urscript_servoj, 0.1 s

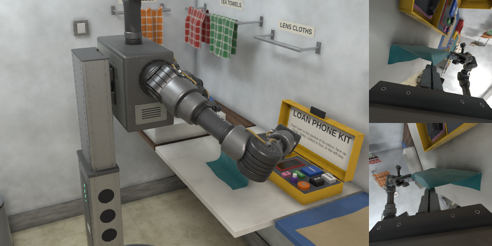R joints 40 63 -56 109 -47 28 -47, 421 -225 935, -2 89 -46, -6 -46 -89, 2. L joints 66 38 -97 116 -18 -2 -25, 418 -2 934, 1 -89 -46, 8 -46 88, 2. Torso joints 770. Base. Camera -403 -1389 1648, 39 83 -39, 90 -43 1
servoj([0.7011, 1.1039, -0.9822, 1.9059, -0.8208, 0.4881, -0.8232]) # right
rq_move(251) # right
servoj([1.1519, 0.6694, -1.7005, 2.0304, -0.3139, -0.0321, -0.4441]) # left
rq_move(251) # left
set_torso([0.770])
set_base([0.000, 0.000, 0.0000])

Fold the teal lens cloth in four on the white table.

servoj([0.7635, 1.0478, -1.0409, 1.8096, -0.8658, 0.4737, -0.8828]) # right
rq_move(255) # right
servoj([1.1631, 0.6342, -1.7127, 1.9383, -0.3422, 0.0050, -0.4698]) # left
rq_move(255) # left
set_base([0.000, 0.000, -0.0001])
